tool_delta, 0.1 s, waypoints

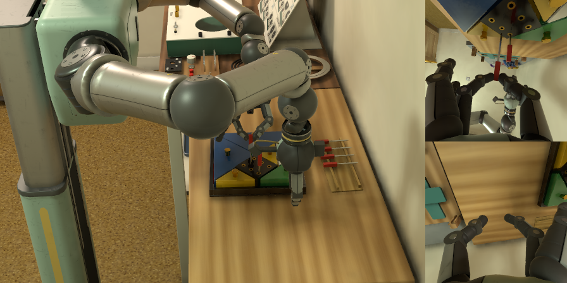R 136 882 1136, 0 100 9, 0 -9 100, 30, tips 0 -25 145, 23 102 130, 0 23 146, -23 103 129. L 54 888 1377, -10 50 -86, 99 5 -9, 5, tips 0 12 145, 23 -78 145, 0 -10 146, -23 -77 145. Camera 1036, -2 55 84, 100 4 0

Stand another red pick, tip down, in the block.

R500499500500500500501t500500500i500499500m500501500r500500500 L504500502500500500495t500490496i500500500m500515493r500500500
